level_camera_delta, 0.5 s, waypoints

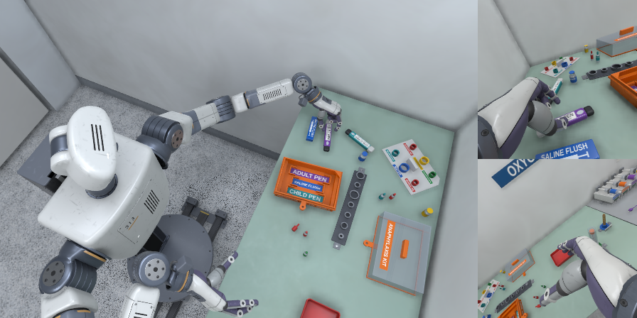R -9 825 102, 75 50 43, 37 22 -90, 96, tips 15 -12 123, 21 106 124, 4 106 125, -13 107 122, -28 104 102. L 340 1111 705, 16 90 -41, -95 26 19, 19, tips 16 -22 124, 16 -68 125, 6 -43 73, -10 -40 66, -21 -39 59. Base. Camera 1171, -2 89 46, 100 2 0

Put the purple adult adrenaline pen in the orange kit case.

R500500500 L500531500500500500503t499501500i499495501m500500501r500500501l500500501
